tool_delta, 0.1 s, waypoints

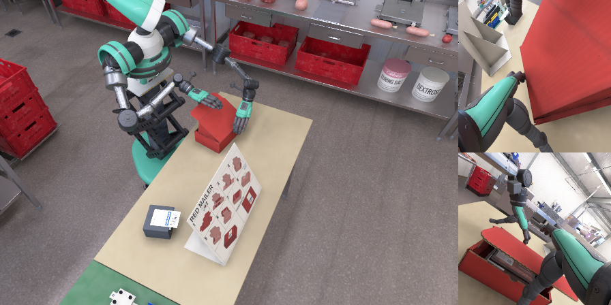R -88 1169 1285, 41 88 -24, 76 -47 -44, 96, tips 15 -36 106, 21 129 107, 4 130 108, -13 131 104, -31 124 85. L 78 1256 1277, 6 99 12, 42 -13 90, 96, tips 16 36 106, 18 -130 107, 4 -130 108, -12 -131 104, -31 -125 83. Base. Camera 2119, 1 77 64, 100 -1 0

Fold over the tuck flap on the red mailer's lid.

R496503507494500502500t499501500i500500500r500500500l500501499 L502499502500500503500t500500500i510501502l500500500 B500500500
